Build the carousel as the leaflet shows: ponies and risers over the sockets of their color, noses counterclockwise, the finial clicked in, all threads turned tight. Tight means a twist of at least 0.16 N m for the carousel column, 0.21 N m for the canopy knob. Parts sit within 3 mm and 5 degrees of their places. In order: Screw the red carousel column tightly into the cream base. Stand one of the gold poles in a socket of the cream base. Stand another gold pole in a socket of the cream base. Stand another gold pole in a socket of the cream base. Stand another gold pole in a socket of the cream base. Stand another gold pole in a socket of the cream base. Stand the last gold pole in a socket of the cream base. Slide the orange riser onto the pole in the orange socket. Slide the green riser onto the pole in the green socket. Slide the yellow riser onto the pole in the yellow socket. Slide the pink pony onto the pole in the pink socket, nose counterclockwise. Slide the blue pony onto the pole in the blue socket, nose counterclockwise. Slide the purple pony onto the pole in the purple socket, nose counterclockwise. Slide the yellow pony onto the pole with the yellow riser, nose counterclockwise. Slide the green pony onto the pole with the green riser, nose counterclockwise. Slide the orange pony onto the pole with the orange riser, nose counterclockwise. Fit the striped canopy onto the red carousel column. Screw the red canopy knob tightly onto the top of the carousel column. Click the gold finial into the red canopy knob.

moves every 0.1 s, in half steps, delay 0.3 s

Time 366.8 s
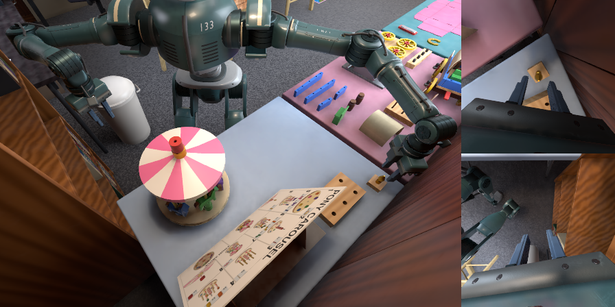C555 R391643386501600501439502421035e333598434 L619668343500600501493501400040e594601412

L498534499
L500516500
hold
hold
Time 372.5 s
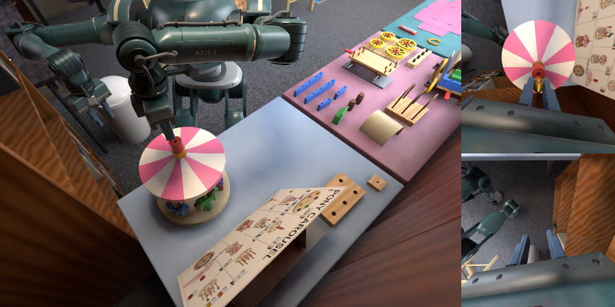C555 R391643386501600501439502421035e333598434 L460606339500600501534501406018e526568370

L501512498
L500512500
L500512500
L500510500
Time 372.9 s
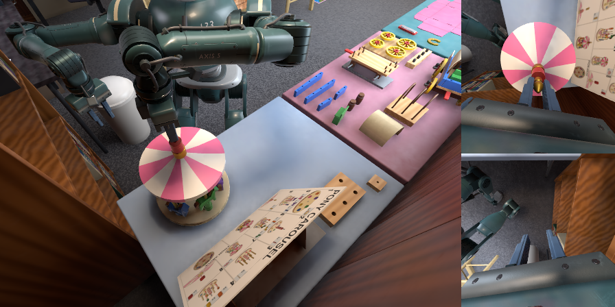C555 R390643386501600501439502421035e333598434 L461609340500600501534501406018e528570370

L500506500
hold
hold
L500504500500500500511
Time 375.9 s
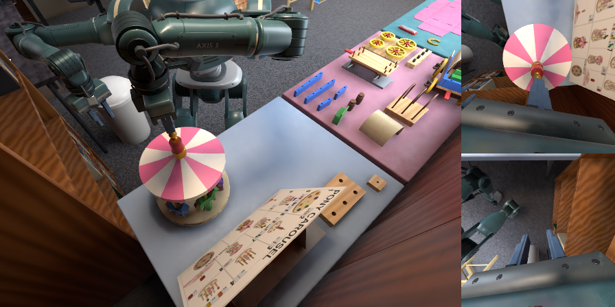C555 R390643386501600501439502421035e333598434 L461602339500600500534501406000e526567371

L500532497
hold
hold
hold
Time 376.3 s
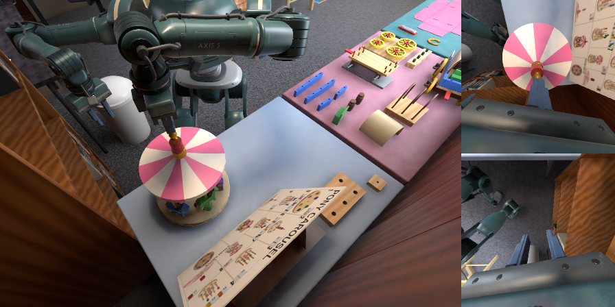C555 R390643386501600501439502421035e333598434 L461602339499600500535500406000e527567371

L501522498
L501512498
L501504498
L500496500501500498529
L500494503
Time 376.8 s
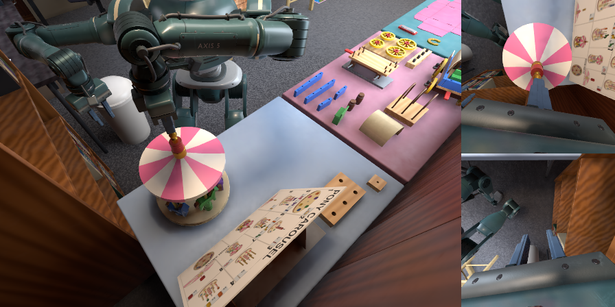C555 R390643386501600501439502421035e333598434 L461602339500600500534500406000e526567371

L498496506
hold
L499502502
L500514500
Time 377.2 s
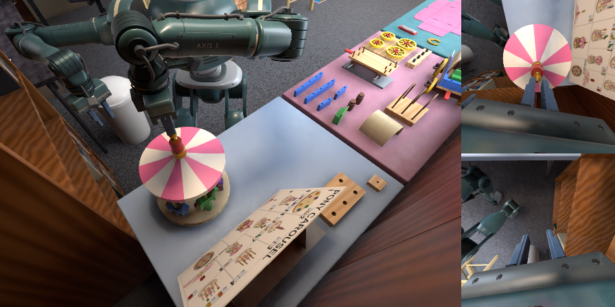C555 R390643386501600501439502421035e333598434 L461602339500600501534501406022e526567371

L500528500
L500538500
L500536500e508510496
L500522500
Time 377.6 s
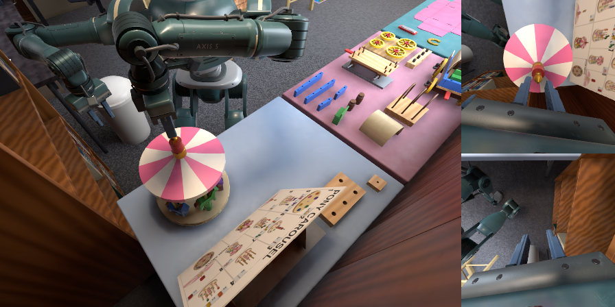C555 R390643386501600501439502421035e333598434 L461604340500600501534501406029e526568370

hold
hold
L500500500500500500471
hold
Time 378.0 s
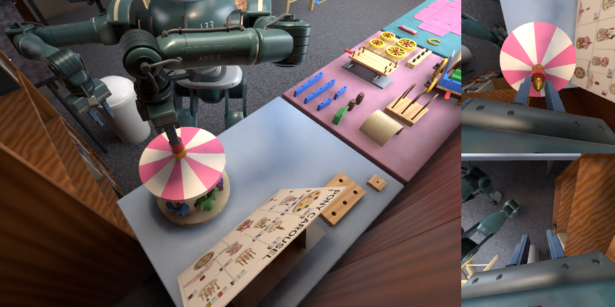C555 R390643386501600501439502421035e333598434 L461609340500600501535501406029e528569370

hold
hold
hold
hold
L500498500
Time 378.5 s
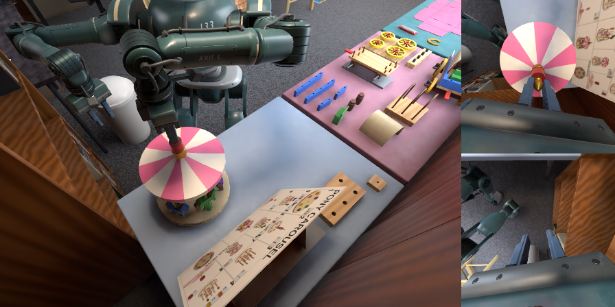C555 R390643386501600501439502421035e333598434 L461609340500600501535501406018e528569370

L500494500
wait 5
L500494500500500500515
hold
hold
hold
L500496500
L500482500
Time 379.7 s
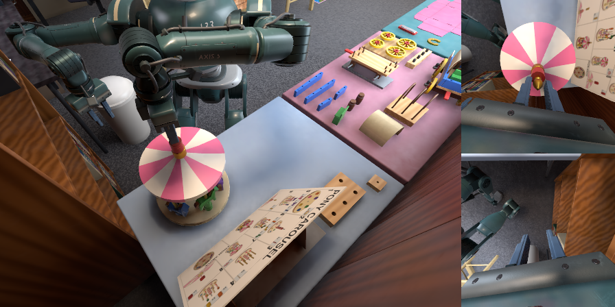C555 R390643386501600501439502421035e333598434 L461608339500600501535501406030e527569370

L500460503
L504438505
L513432522e508456523
L530440550e536448532
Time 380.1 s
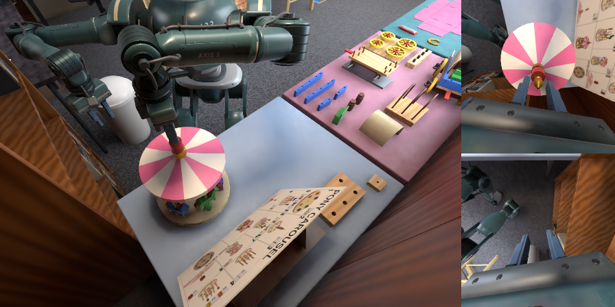C555 R390643386501600501439502421035e333598434 L461606339500600501535501406033e526567371

L546458575e564460531
L557474593e580478530
L561486601e584486531
L563488605e582490534
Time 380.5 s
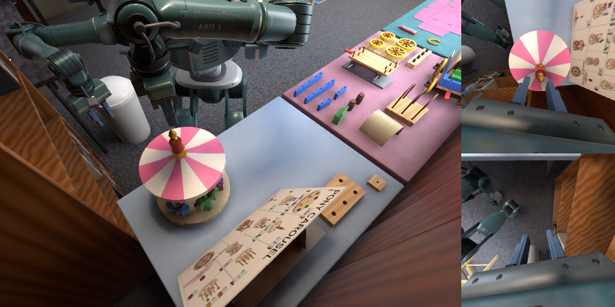C555 R390643386501600501439502421035e333598434 L464594344500600501534501406033e529560375

L560490600e575492534
L554494591e563496533
L543502570
L526512542
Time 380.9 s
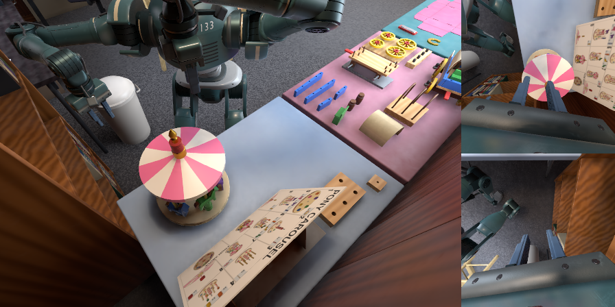C555 R390643386501600501439502421035e333598434 L478589367500600500534500406033e549556383

L511514518
L502508507
hold
hold
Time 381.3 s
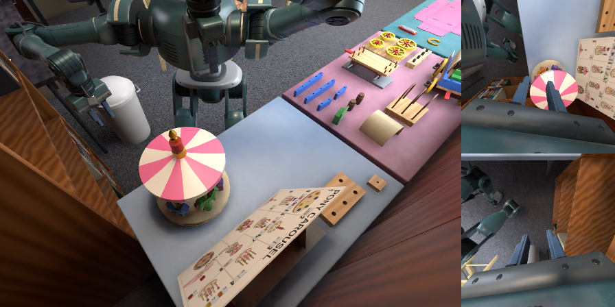C555 R390643386501600501439502421035e333598434 L485590380500600501535500406033e557557387

hold
hold
hold
hold
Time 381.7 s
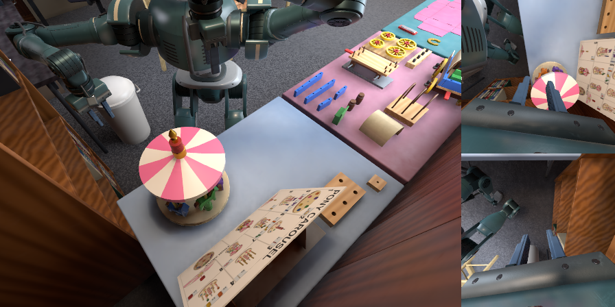C555 R390643386501600501439502421035e333598434 L485591380500600501535501406033e557557387

hold
hold
hold
hold
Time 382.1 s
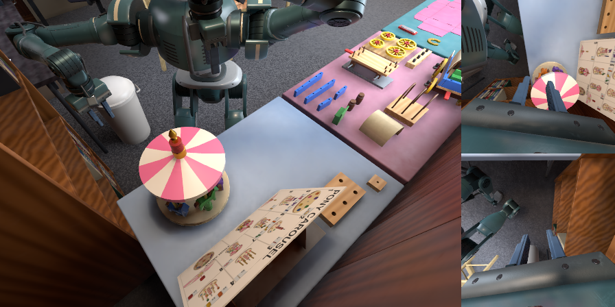C555 R390643386501600501439502421035e333598434 L485591380500600501535501406033e557557387

hold
hold
hold
hold
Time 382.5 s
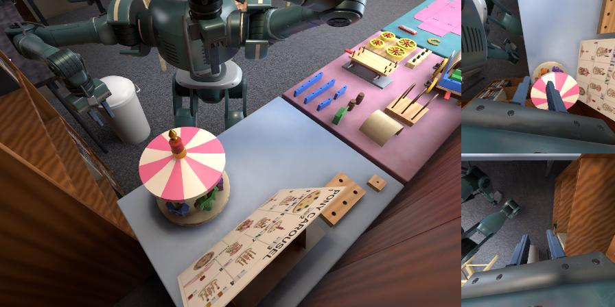C555 R390643386501600501439502421035e333598434 L485591380500600501535501406033e557557387

done
